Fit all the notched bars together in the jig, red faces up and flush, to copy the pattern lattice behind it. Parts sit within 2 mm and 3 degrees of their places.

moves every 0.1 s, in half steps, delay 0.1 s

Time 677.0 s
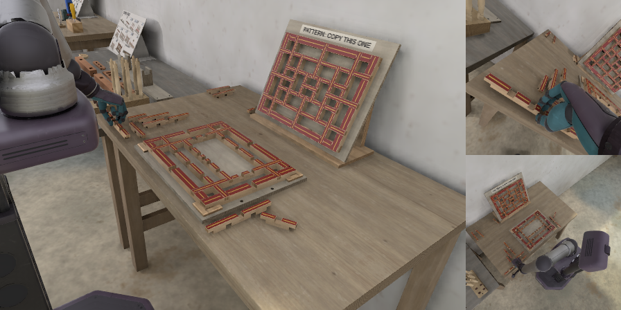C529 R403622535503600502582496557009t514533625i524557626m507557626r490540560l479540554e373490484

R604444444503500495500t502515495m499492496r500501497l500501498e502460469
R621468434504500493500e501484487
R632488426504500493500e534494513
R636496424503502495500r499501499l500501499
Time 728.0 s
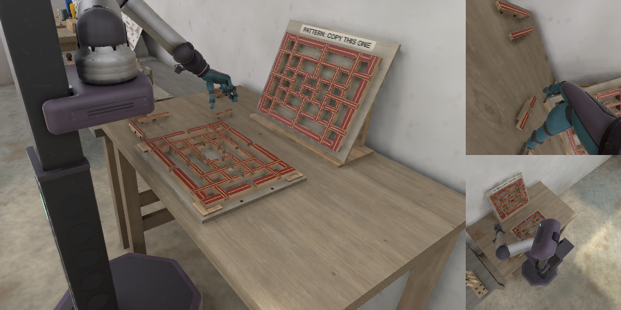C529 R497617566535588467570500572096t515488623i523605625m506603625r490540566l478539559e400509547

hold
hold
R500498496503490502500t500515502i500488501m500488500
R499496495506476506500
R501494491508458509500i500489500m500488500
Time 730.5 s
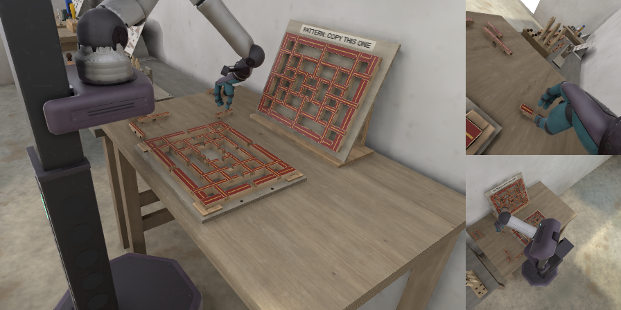C529 R497619566497600503429496571021t515528624i523565625m506566625r490540566l479539559e462504541

hold
R501518498
R501536498
R501546498
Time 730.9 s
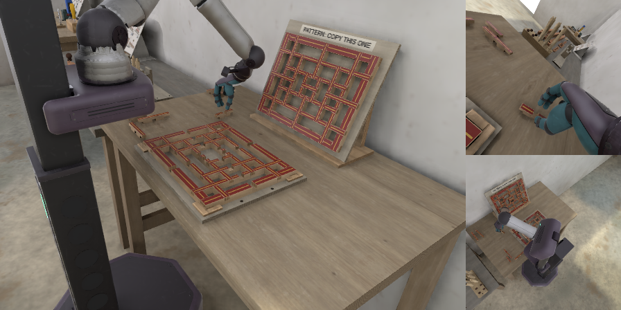C529 R497622566497600502429496570022t515528624i523565625m506566625r490540566l479539559e463506541

R501544498
R498534499
R498524499
hold
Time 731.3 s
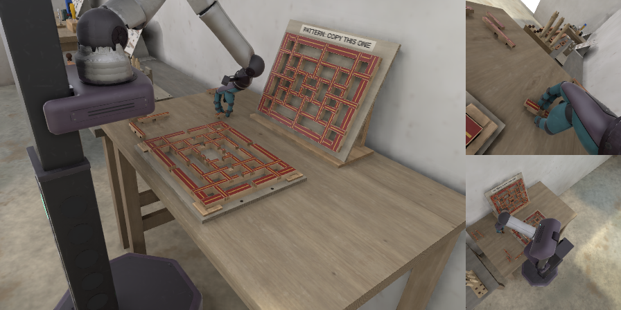C529 R497628566497600502429496571022t515528624i523565625m506566625r490540566l479539559e465510542

R499506497t500505500i500495500m500495500
hold
Rt500505500i500495500m500495500
Rt500506500i500495500m500495500
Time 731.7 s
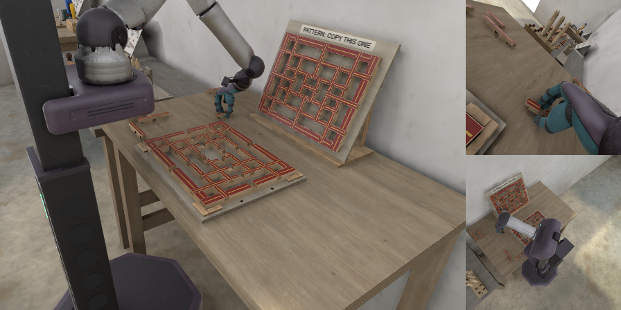C529 R497628566497600502429496571016t515530625i524561625m506561625r490540566l479539559e465511542

Ri500495500m500495500
Rt499507500i500494500m500495500
Rt500505498i500498499m500499499
Rt500510497i499497498m500498498r500500499l500500499
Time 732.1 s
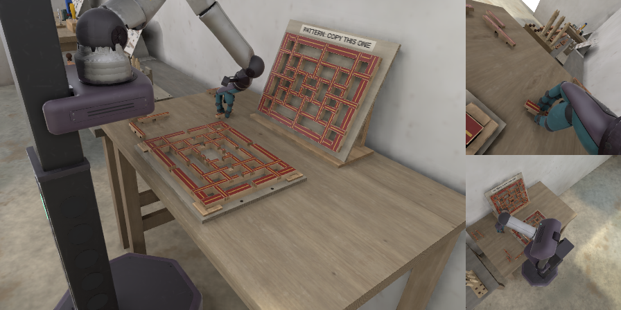C529 R497628566497600502429497571011t516531626i524556626m506557626r490540566l479539559e465511542

Rt501515495i499496498m500496497r500500497l500500497
Rt501517495i499495498m500495498l501500497
R497502498r500500497
R497480498i499494498r500500497l501501498
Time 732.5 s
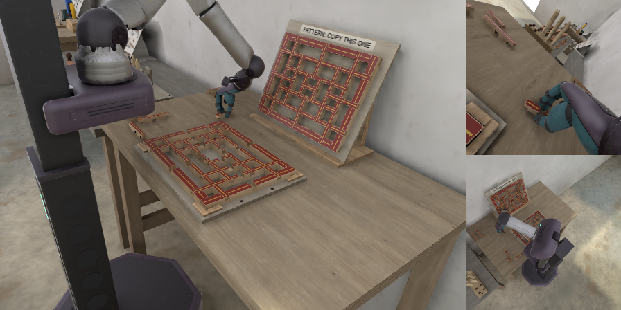C529 R498628566497600502429497571009t516532625i524556625m507557625r490540563l479539556e465511542

R495452493l501500498
R495426460501502498500r500500497l500500498
R490422421498506496500m499494497l500500498
R487442379496508495500r500501497l500500498
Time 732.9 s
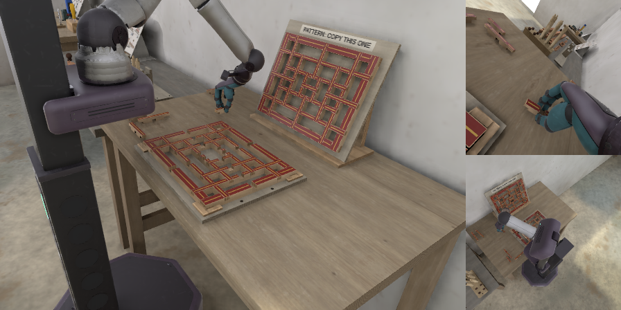C529 R497619561498600502430497571009t516533625i524557625m506557625r490540560l479540554e463502540

R484468355494510494500
R482488342492510493500l500501498
R483496338491510495500r499501498l500501499
R481498337491510495500
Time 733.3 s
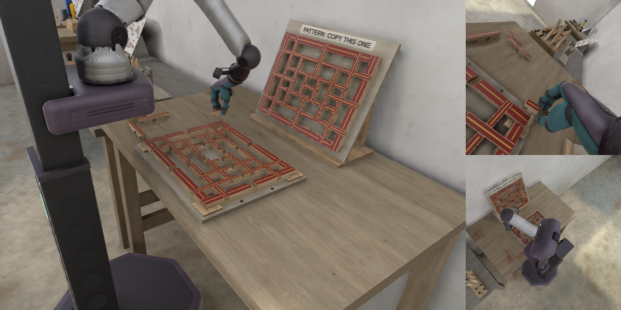C529 R494615536502600499434502575009t516533625i524557625m506557625r490541557l479540552e464494534

R482498335491510495500r500501499l500501499e534492473
R482498335491512495500
R481500337491512495500
R481504344491510495500r499501499l500501500
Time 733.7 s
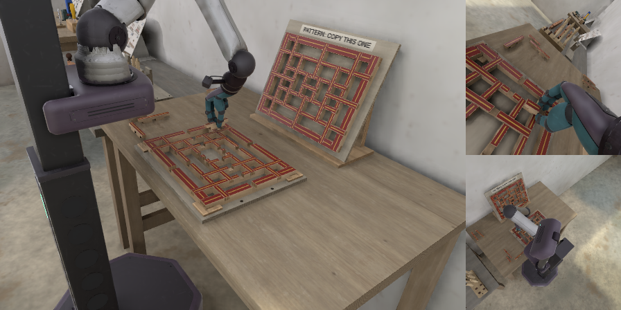C529 R491615508505600494440508579009t516533625i524557625m506557625r490542556l478541551e470492529

R484510355491508495500
R486514384493506496500
R489516415495504497500
R494512450
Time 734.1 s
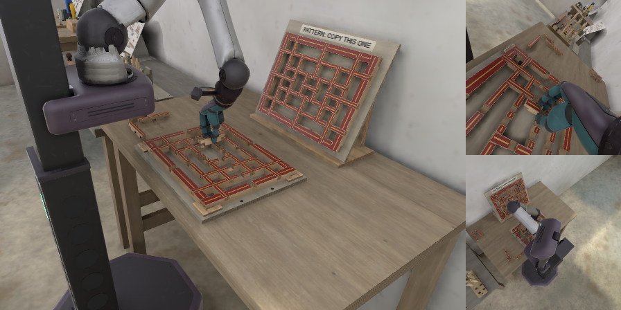C529 R489617487507599490443512581009t516533625i524557625m506557625r489543556l478542551e480495523

R496508475
R498504492
R499502497498500499500
hold
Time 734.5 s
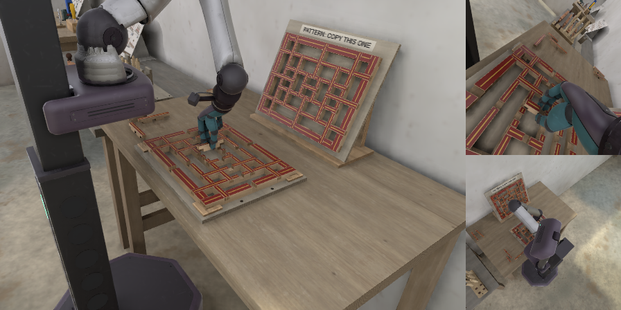C529 R489618484508599489444513582009t516533625i524557625m506557625r489543556l478542551e482497522

hold
R498500499
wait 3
Ri498493498
R498500499
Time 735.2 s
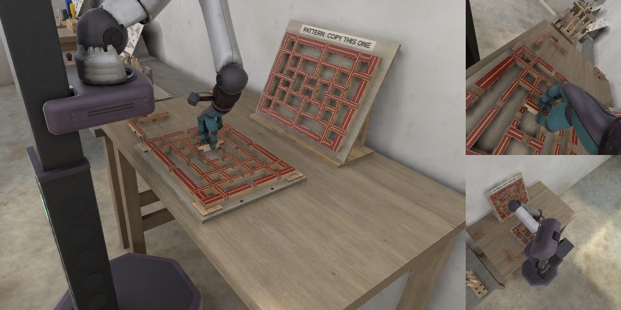C529 R489618485508599489444514581009t516533625i524557625m506557625r489543556l478542551e482497522

hold
hold
R500508500499500502500
R503516499496502502500
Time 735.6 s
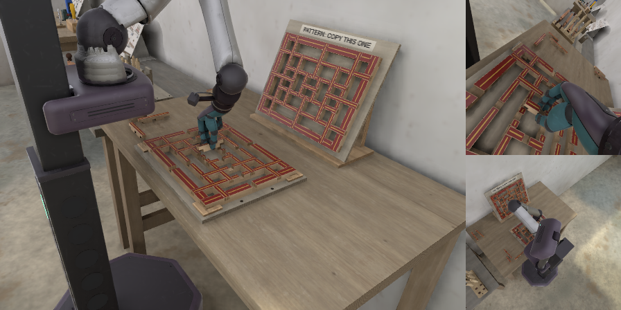C529 R489618485508599489444514581009t516533625i523557626m506557625r489543556l478542551e482497522

R503520499
R501520498
R498516499
R498512499
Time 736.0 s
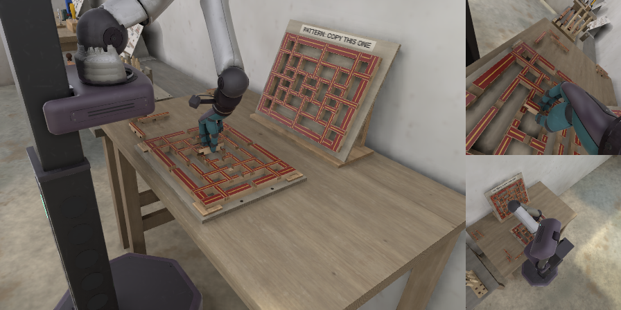C529 R489622485507599487444515582009t516533625i523557626m506557625r489543556l478542551e484500523

R497508501
R497504501
R496502502
R496502502502500501500
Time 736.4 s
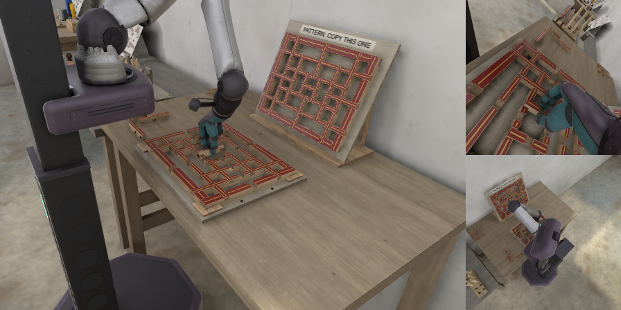C529 R489623485507599487444515582009t515533625i523557626m506557625r489543556l478542551e484501523

R498502499511500509500
R501502494522500515500
R502506492525500517500
R502508492522500515500
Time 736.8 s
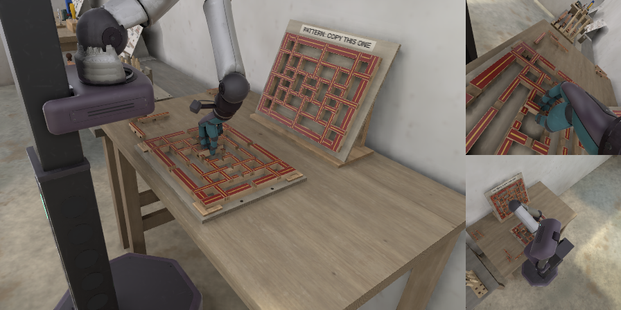C529 R489624485502600494444506582009t515533625i523557626m506557625r489543556l478542551e490503518

R502510497e529526478
R499508497507500504500t502514496i499492497m500495498e515520495
Re505514503
R499502497t501511497i499494498m500496499
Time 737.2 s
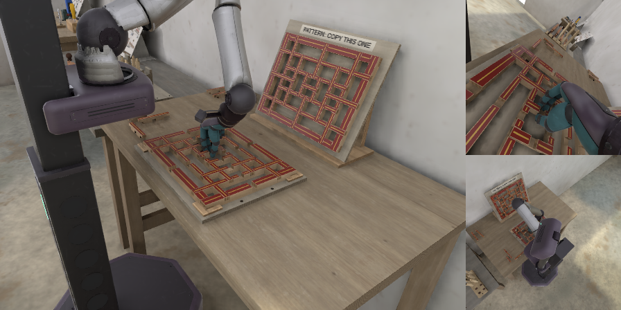C529 R489625485496600501444497583009t516533625i524557626m506557625r489543556l478542551e493507516

Rt500504499i499498499m500499499
Rt500499500i499501500m500501500
Rt500497500i500503500m500503500
Rt500494500i500505500m500505500
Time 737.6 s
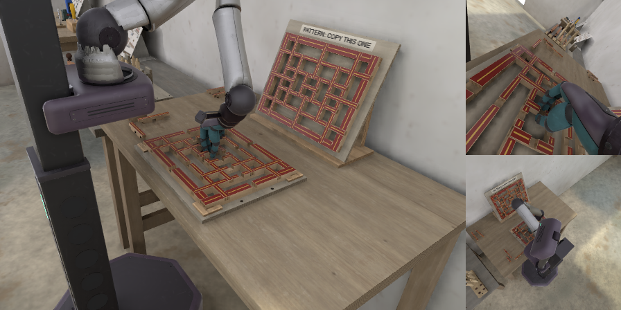C529 R489625485496600502444497583011t516532625i523558626m506559625r489543556l478542551e493507516

Ri500507500m500505500r500499504l501498503
Ri500504500r500499503l500499503
Rt499496500r500498506l500499504
Rr500499504
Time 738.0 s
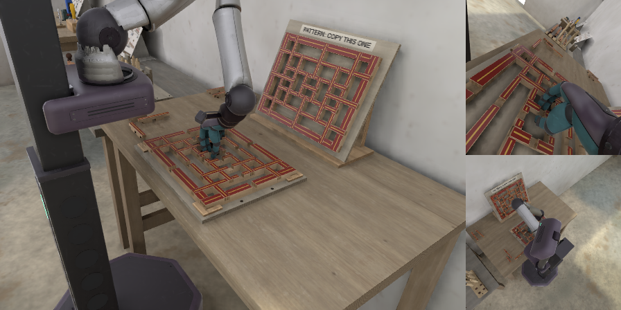C529 R489625485496600502444497583020t516529624i523565626m506564625r490542559l478541553e493507516

Rl501498504
Rr500500502
Rr500500502l501499503
Rr500500502
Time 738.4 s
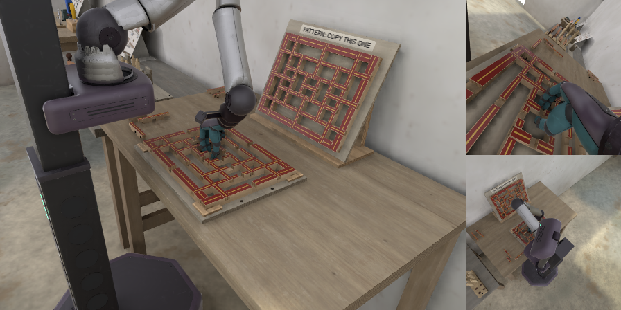C529 R489625485497600502444497583021t515528624i524565626m506564625r490540564l479539558e493507516

Rr500500502
hold
R500486500t499497501i500501500m500501500
R499458502
R496442530t500501501
R496442576t500503500
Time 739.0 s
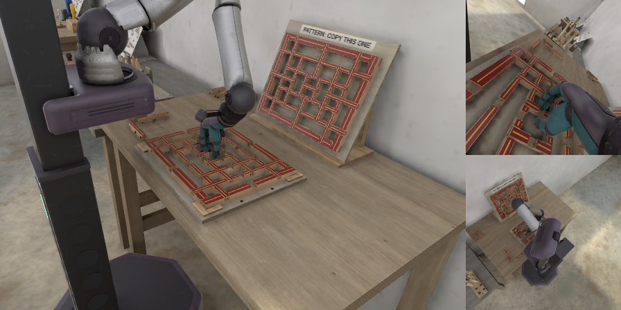C529 R489622485497600502444497582025t514525625i524565626m506565625r490540566l479539559e490503517

R492460622
R492478650
R491490663
R492496666
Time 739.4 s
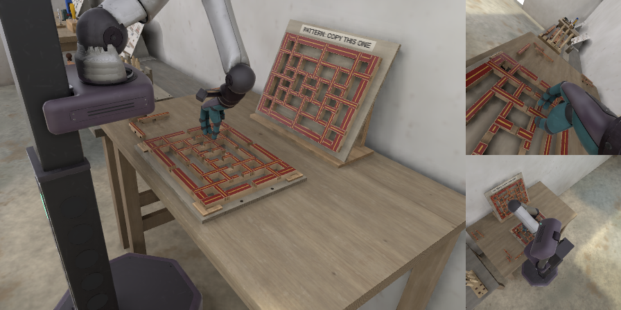C529 R488616505496600501443497582022t515528625i524565626m506565625r490540566l479539559e476494526

R489498667
R492498666503500499500e424490544
R492498666
R492498666
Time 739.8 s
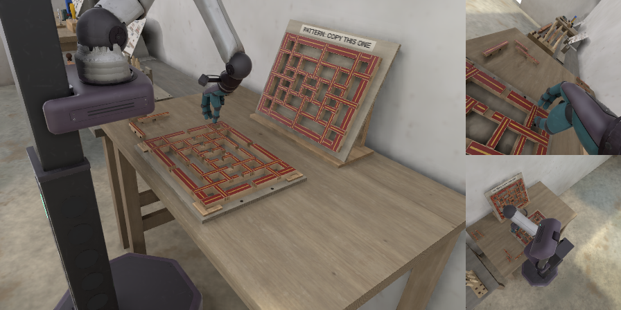C529 R487615530496600501443497582022t515528625i524565626m506565625r490540566l479539559e466492531

R491498668
R492498666
R492498666
R492498666
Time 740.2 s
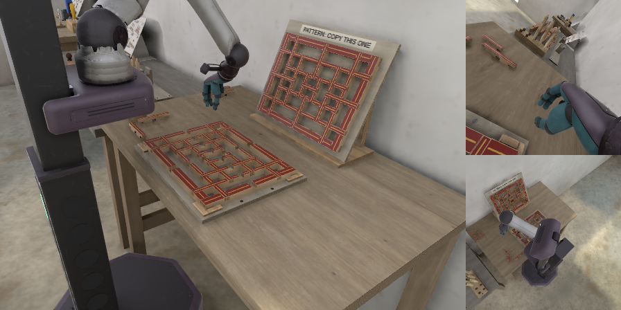C529 R486615562496600501443497582022t515528625i524565626m506565625r490540566l479539559e455494539

R492498666504502498500
R492498666
R493498664
R493498664
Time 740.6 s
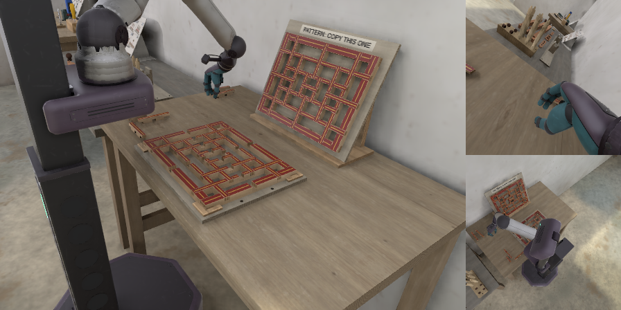C529 R485615591497600502444496583022t515528625i524565626m506565625r490540566l479539559e451502544

R493500660
R494506656
R495514633
R497520602
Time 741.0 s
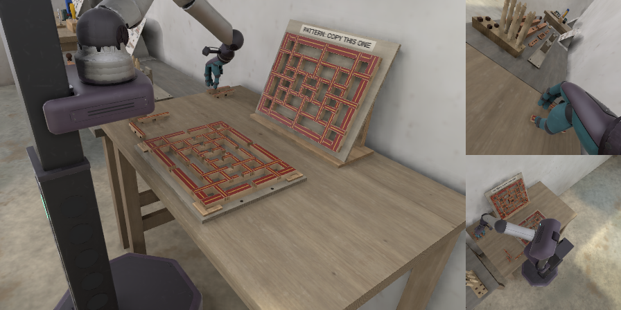C529 R484616618497600502444496583022t515528625i524565626m506565625r490540566l479539559e450516550

R500520564
R503514532
R503508511
hold
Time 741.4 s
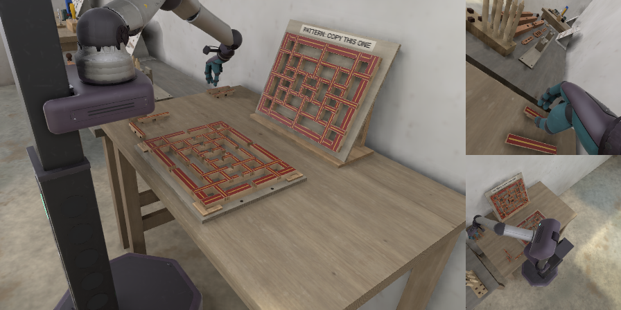C529 R483619630497600502444496583022t515528625i524565626m506565625r490540566l479539559e452524551

hold
hold
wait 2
R500498496
R501496494
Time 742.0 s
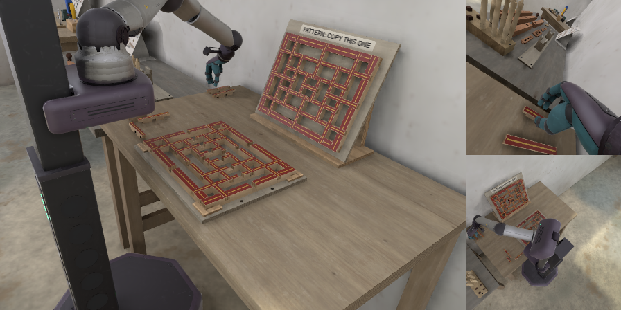C529 R483620630497600503444496583022t515528625i524565626m506565625r490540566l479539559e452524551

hold
hold
R499498497
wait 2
R499512497
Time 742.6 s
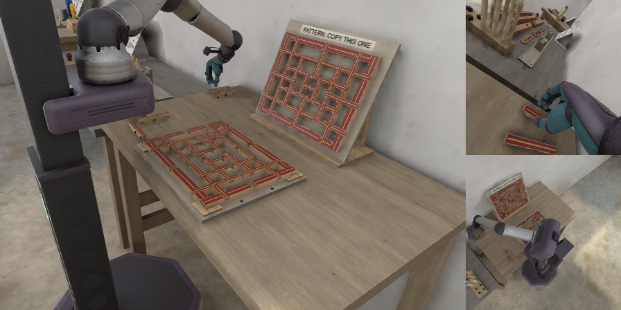C529 R484619630497600503444496583022t515528625i524565626m506565625r490540566l479539559e452524551

R499526497501500498500
R500536496
R499536497
R500528496
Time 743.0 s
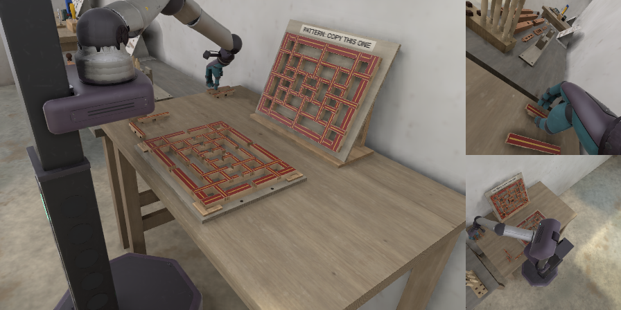C529 R484625630498600503444496583022t515528625i524565626m506565625r490540566l479539559e453528551

R499520497
hold
R499504497t500506500i500494500m500495500
hold
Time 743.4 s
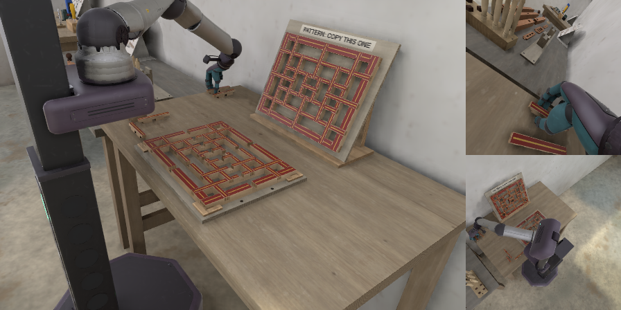C529 R484627630498600503444496583020t515529625i524564626m506564625r490540566l479539559e453530552

Rt500506500i500493500m500495500
Rt500506500i500493500m500494500
Rt500501499i500498499
Rt501506498i499497498m500498499
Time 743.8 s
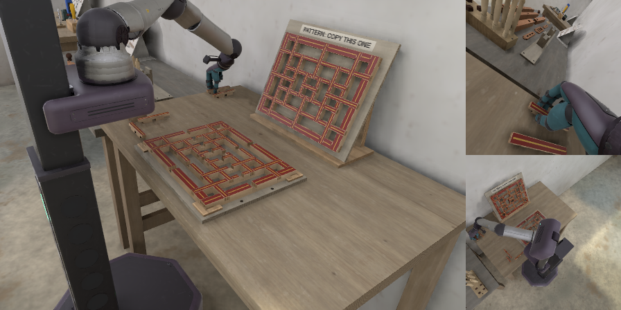C529 R483627630498600503444496583011t514533626i524558627m506559626r490540566l479539559e453530551

Rt502512496i499495498m500497497r500500498l500501499
Rt502517495i499493498m499496497r500500497l501500497
R499492497t502515495m499495497l501500497
R499468497m499494497r500500497l501501497
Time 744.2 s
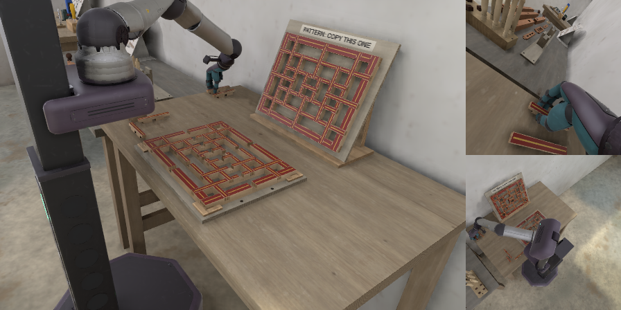C529 R484627629498600503444496583009t515535624i524558626m506559625r490540563l479539557e453530551

R502442489i498492497r500500497l501501498
R505426455l500500498
R512428410498500499500r500501497l500500498
R518448369497498498500
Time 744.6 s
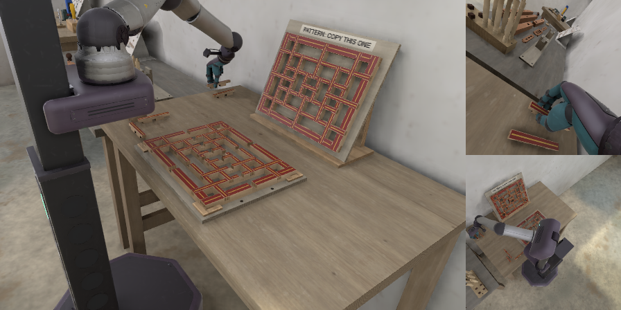C529 R484619626498600503444496583009t515534624i524558626m506559625r490540560l479540554e452523551

R522472346495498497500r500501497l500501498
R524490334493498496500
R524496329
R523498328494500499500t501514496r500501499l500501499
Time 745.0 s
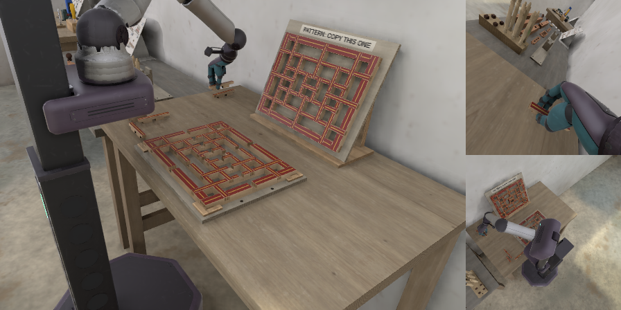C529 R489614598501600501443500583009t515534624i523558626m506559625r490541557l478541552e450503545

R523500328494500499500
R524500329492500498500e520462473
R524500329493498496500e525470473
R525500328493498496500e529476473
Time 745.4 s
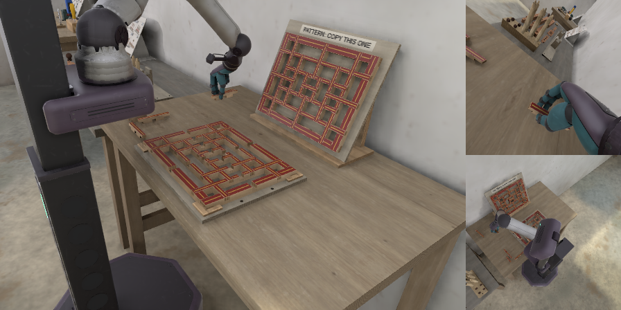C529 R493614569502600498444503583009t514534625i523558626m506559625r490542556l478542551e454495540

R525500328
R525500328494500499500
R526498330494500499500
R524500329493500496500
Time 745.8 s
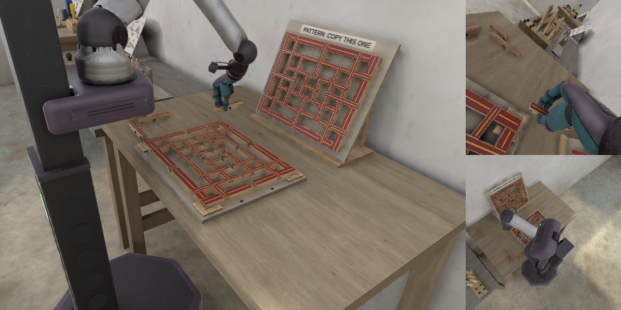C529 R497614541504600495443506582009t514534625i523558626m506559625r490542556l478542551e461492534

R523500331493500496500
R523500331493500496500
R525500332
R525502337495500497500e572522459
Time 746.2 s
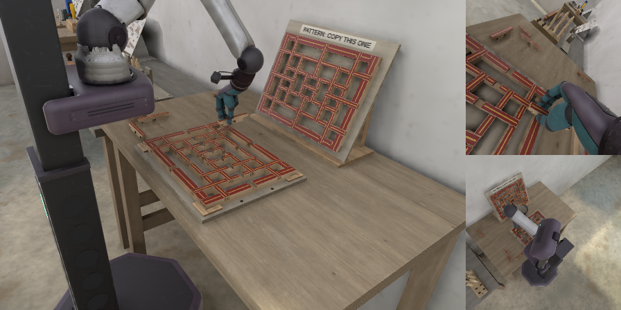C529 R502614513506599492444510582009t514534625i523558626m506559625r490542556l478542551e472492527

R522508346494500499500
R516514376
R512516408497498498500
R506514446
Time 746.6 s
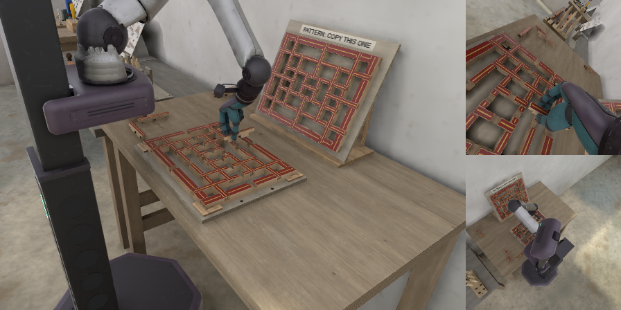C529 R505616491507599490444512582009t514534625i523558626m506559625r490542556l478542551e483497521

R502508473498500499500
hold
hold
hold
R500500500
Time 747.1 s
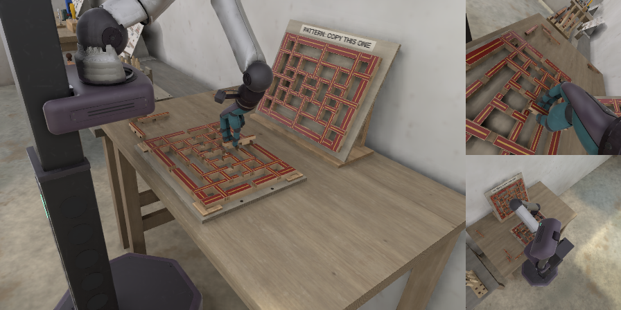C529 R505617487507599489444513582009t514534625i523558626m506559625r490542556l478542551e485498519

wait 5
R498500499
hold
hold
R498508499500504496500
R499516497502506492500
R498520496502506492500
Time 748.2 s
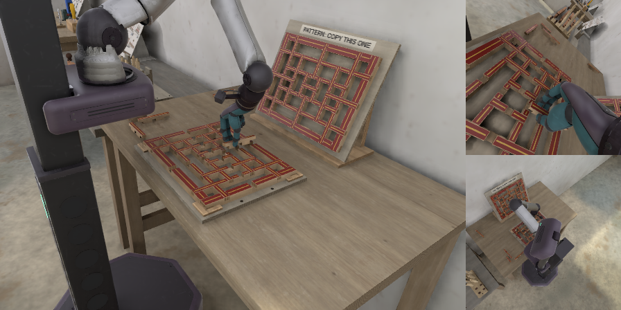C529 R505618488508599489445514582009t514534625i523558626m506559625r490542556l478542551e485498519

R498520496
R498516499
R497514501
R497510501500498500500
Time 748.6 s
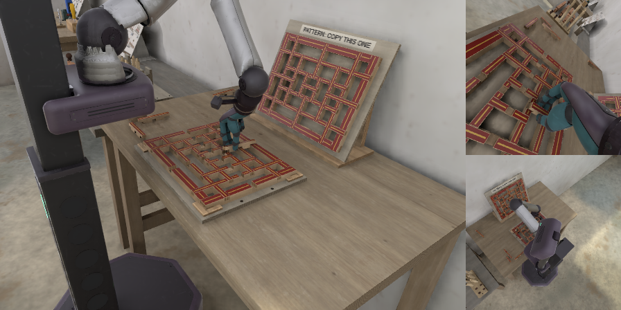C529 R505621487511599489447515583009t513534625i523558625m506559625r490542556l478542551e487499519

R496504502500496500500t503514496m500494498r500501499
R496502502
R496500502502496501500
R498502499511498509500
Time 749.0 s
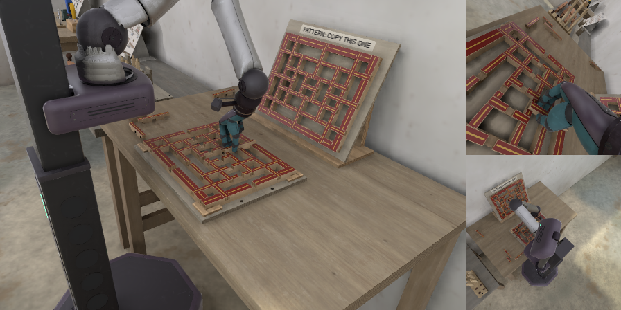C529 R505622488511599489445515582009t514534625i523558625m506559625r490543556l478542551e487500519

R501502494522500515500
R502506492525504517500
R502508492522506515500t502515495m500496498
R501510494
